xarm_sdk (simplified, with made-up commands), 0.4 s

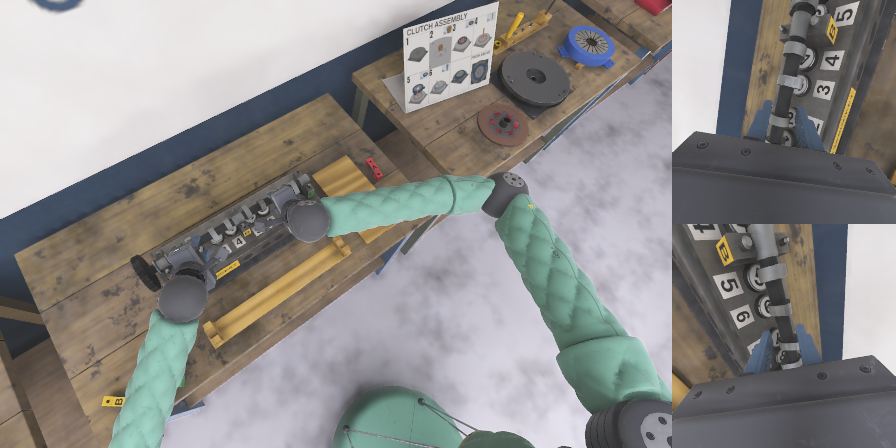R 867 -55 164, 71 1 -71, 71 1 71, 33. L 867 162 163, 67 -32 -67, -71 -1 -71, 33. Base. Camera 481 118 983, 28 -30 -91, -59 -80 8
right.set_servo_cartesian([867.2, -54.8, 164.4, 135.1, 0.0, 90.6])
right.set_gripper_position(256)
left.set_servo_cartesian([867.3, 161.7, 162.9, -133.2, -13.5, -103.2])
left.set_gripper_position(256)
base.move(0.0, 0.0, 0.0)

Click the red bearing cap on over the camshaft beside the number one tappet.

right.set_servo_cartesian([843.5, -122.0, 176.4, 141.7, -3.6, 91.9])
right.set_gripper_position(565)
left.set_servo_cartesian([811.5, 235.6, 174.5, -140.1, -20.2, -96.0])
left.set_gripper_position(565)
